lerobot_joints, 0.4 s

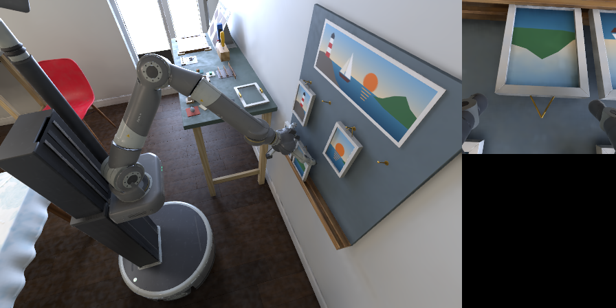R joints -35 37 -51 108 -53 -29 -5, 801 -48 924, 81 -3 -59, 4 100 0, 131, tips 0 -78 175, 30 124 157, 0 76 178, -30 124 157. Torso joints 623. Base. Camera 365 -574 1631, 13 64 -76, 96 -27 -6
{"j1.pos": -35.0, "j2.pos": 37.3, "j3.pos": -50.7, "j4.pos": 107.6, "j5.pos": -53.4, "j6.pos": -28.8, "j7.pos": -4.7, "grip.pos": 86, "thumb_x.pos": 0.0, "thumb_y.pos": -78.3, "thumb_z.pos": 175.4, "index_x.pos": 30.3, "index_y.pos": 124.2, "index_z.pos": 157.1, "middle_x.pos": 0.0, "middle_y.pos": 76.0, "middle_z.pos": 178.2, "ring_x.pos": -30.3, "ring_y.pos": 124.2, "ring_z.pos": 157.1, "t1.pos": 622.8, "forward.pos": 0.0, "left.pos": 0.0, "turn_left.pos": 0.0}

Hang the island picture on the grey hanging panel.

{"j1.pos": -34.3, "j2.pos": 39.9, "j3.pos": -50.5, "j4.pos": 107.5, "j5.pos": -48.5, "j6.pos": -30.8, "j7.pos": -7.1, "grip.pos": 86, "thumb_x.pos": 0.0, "thumb_y.pos": -78.9, "thumb_z.pos": 175.6, "index_x.pos": 30.3, "index_y.pos": 124.3, "index_z.pos": 156.8, "middle_x.pos": 0.0, "middle_y.pos": 75.9, "middle_z.pos": 178.2, "ring_x.pos": -30.3, "ring_y.pos": 124.3, "ring_z.pos": 156.8, "t1.pos": 622.8, "forward.pos": -0.1, "left.pos": 0.0, "turn_left.pos": 0.0}
